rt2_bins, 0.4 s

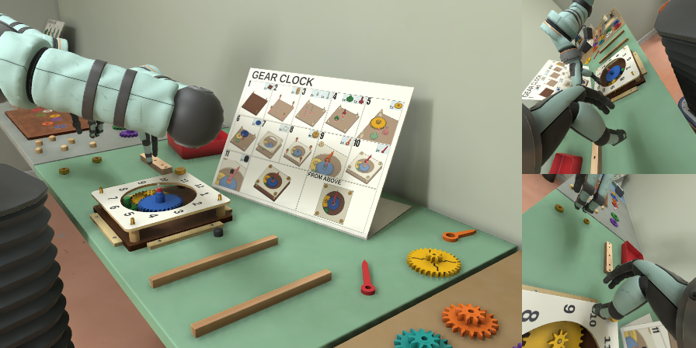R 423 -98 97, 0 -1 -100, 68 73 -1, 39, tips 12 14 104, 20 65 105, 5 65 105. L 367 68 139, 1 -1 -100, -16 99 -1, 40, tips 13 -13 104, 20 -66 105, 6 -66 105. Base. Camera -226 -1012 461, 70 62 -36, 66 -75 -2

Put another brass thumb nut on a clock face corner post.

0 138 202 114 128 127 153 131 128 128 128 128 128 128 128 128 128 95 187 140 128 128 123 129 128 128 128 128 128 128 128 128 128 128 128 128
